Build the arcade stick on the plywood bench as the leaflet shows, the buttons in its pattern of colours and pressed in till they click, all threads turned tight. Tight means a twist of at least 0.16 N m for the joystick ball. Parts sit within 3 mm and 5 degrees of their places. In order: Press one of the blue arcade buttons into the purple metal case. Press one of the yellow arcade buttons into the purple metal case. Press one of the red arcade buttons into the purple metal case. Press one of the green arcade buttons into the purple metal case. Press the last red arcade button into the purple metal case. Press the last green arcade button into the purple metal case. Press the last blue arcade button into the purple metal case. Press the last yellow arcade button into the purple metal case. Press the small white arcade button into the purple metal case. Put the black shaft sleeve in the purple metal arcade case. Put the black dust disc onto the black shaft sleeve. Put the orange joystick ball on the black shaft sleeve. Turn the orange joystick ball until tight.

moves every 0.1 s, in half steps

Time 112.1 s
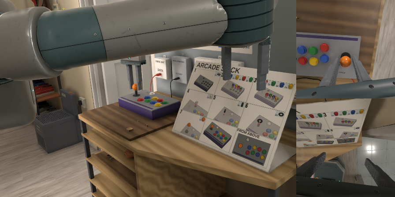C517 R560558450500600500540500408128e531504371 L475599604500600500419500558042e391517597

L498496497500366500500
L498498497500366500500e506502499
L498498497500366500500
L499498498500366500500
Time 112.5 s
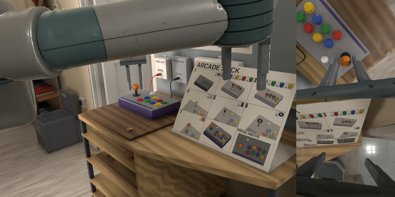C517 R560558450500600500540500408128e531504371 L475599604500600500401500484042e391517597

L499498498500364500500e506498499
L499496498500364500500
L499496498500364500500
L498496497500366500500
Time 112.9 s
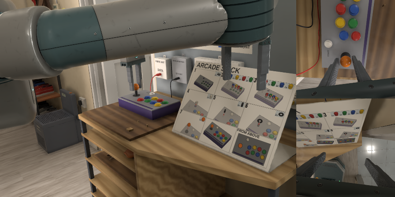C517 R560558450500600500540500408128e531504371 L475599604500600500441500419042e391517597

L498498497500366500500e509498499
L498498497500366500500
L501496497500366500500
L501496497500366500500
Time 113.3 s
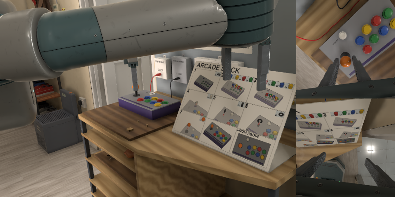C517 R560558450500600500540500408128e531504371 L475599604500600500515500401042e391517597

L499496498500364500500
L498498497500364500500e506500499
L498498497500364500500
L498498497500366500500
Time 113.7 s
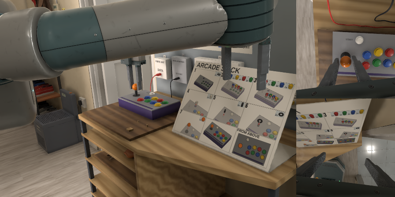C517 R560558450500600500540500408128e531504371 L475599604500600500580500441042e391517597

L499498498500366500500
L499496498500366500500e506502499
L499496498500366500500
L501496497500366500500
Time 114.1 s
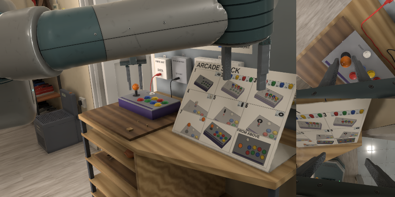C517 R560558450500600500540500408128e531504371 L475599604500600500599500514042e391517597

L498498497500364500500e506500499
L498498497500364500500
L498496497502364499500
L499496498502372499500e509500499
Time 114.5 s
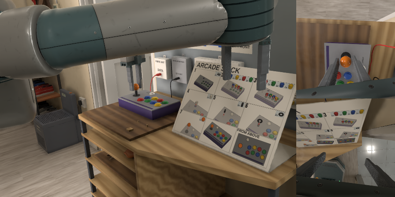C517 R560558450500600500540500408128e531504371 L475599604500600500560500580042e391518597

L499498498500410500500
L499498498500452500500
L501496497500482500500
L498496497502494499460
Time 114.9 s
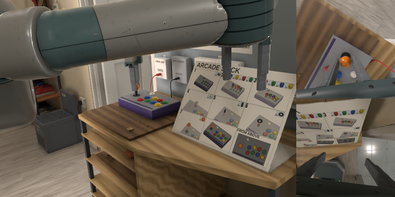C517 R560558450500600500540500408128e531504371 L475599604500600500524500597042e391517597

L498496497500498500460
L499498498500500500466
hold
L499498498500508500500
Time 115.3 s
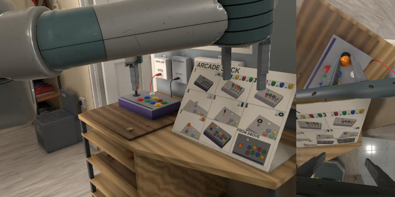C517 R560558450500600500540500408128e531504371 L475599604500600500524500597033e391517597

L499498498500548500500
L499498498500592500500
L499498498500624500500e506500499
L499498498500638500500
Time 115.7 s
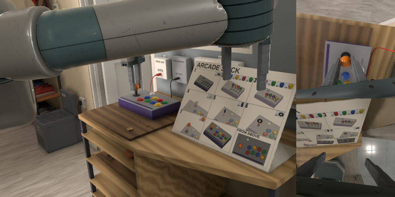C517 R560558450500600500540500408128e531504371 L475599604500600500568500573033e391518597

L499498498500642500500
L499498498500644500500e506500499
L499498498500644500500
L499496498500646500500
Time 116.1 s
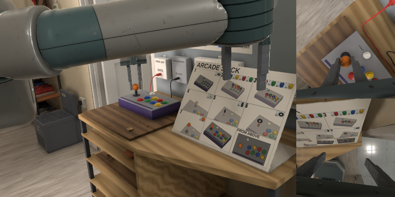C517 R560558450500600500540500408128e531504371 L475599604500600500600500499033e391517597

L499496498500646500500e506500499
L499496498500644500500
L499496498500644500500
L499496498500644500500e509496499
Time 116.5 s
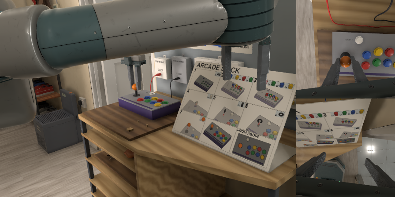C517 R560558450500600500540500408128e531503371 L475599604500600500566500425033e391517597

L499496498500644500500
L499496498500644500500
L499496498500644500500
L499496498500646500500e506498499
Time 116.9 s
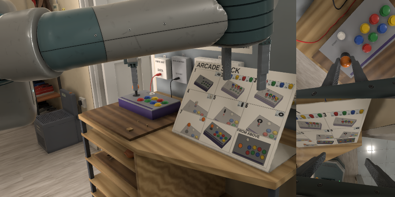C517 R560558450500600500540500408128e531504371 L475599604500600500489500401033e391517597

L499496498500646500500
L499496498500646500500
L499496498500644500500
L499496498500644500500e506500499
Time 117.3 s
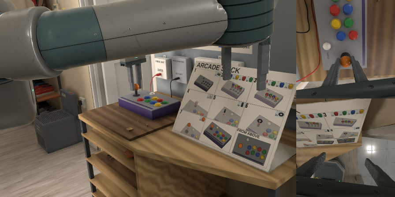C517 R560558450500600500540500408128e531504371 L475599604500600500418500442033e391517597

L499496498500644500500
L499496498500644500500
L499496498500644500500e506496499
L499496498500644500500
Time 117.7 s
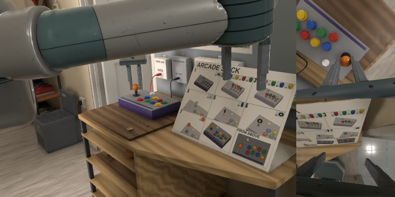C517 R560558450500600500540500408128e531504371 L475599604500600500402500521033e391517597

L499496498500644500500
L499496498500646500500
L499496498500646500500e506500499
L499496498500638500500
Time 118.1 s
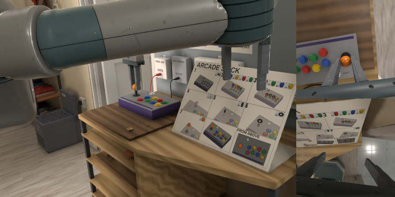C517 R560558450500600500540500408128e531504371 L475599604500600500451500587033e391517597

L499496498500598500500
hold
L499496498500520500500
hold
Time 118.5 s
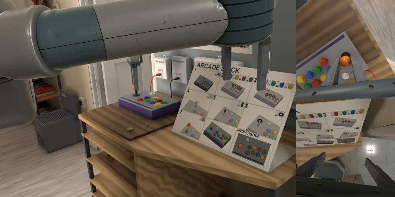C517 R560558450500600500540500408128e531504371 L475599604500600500482500598033e391517597

hold
hold
L499496498500500500510
L499496498500498500509
hold
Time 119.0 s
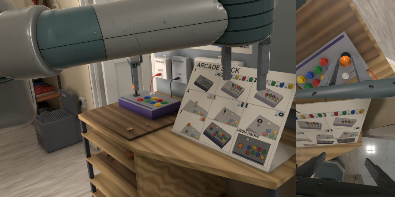C517 R560558450500600500540500408128e531504371 L475599604500600500482500598042e391517597

hold
L498496497500476500500
L498496497500436500500
L498498497500398500500e509498499
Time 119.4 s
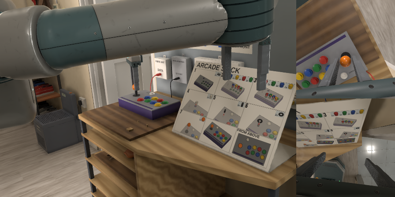C517 R560558450500600500540500408128e531504371 L475599604500600500469500595042e391517597

L498498497500376500500
L498498497502368499500
L498496497500366500500
L499498498500366500500e506502499
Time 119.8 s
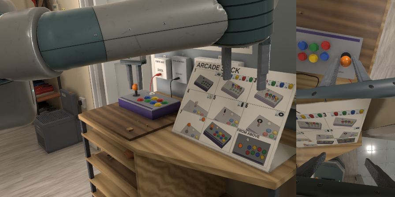C517 R560558450500600500540500408128e531504371 L475599604500600500413500550042e391517597

L499498498500366500500
L499498498500366500500
L498496497500364500500e509496499
L498496497500364500500
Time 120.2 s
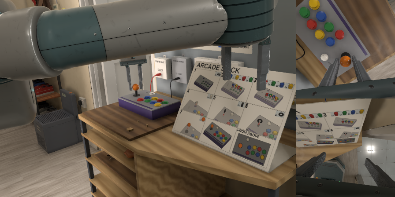C517 R560558450500600500540500408128e531504371 L475599604500600500403500474042e391517597

L499496498500364500500
L499498498500366500500
L499498498500366500500
L498498497500366500500e513500499
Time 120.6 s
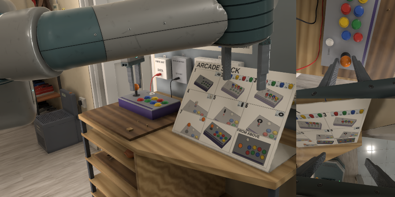C517 R560558450500600500540500408128e531504371 L475599604501600500449500414042e390517597

L498496497498366501500
L500496496500366500500
L499496498500364500500
L499498498500364500500e511502498
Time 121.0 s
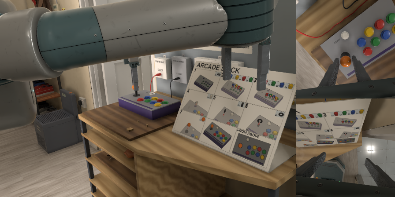C517 R560558450500600500540500408128e531504371 L475599604500600500525500403042e391517597

L499498498500364500500
L498498497500366500500
L498498497500366500500e506500499
L498496497500366500500
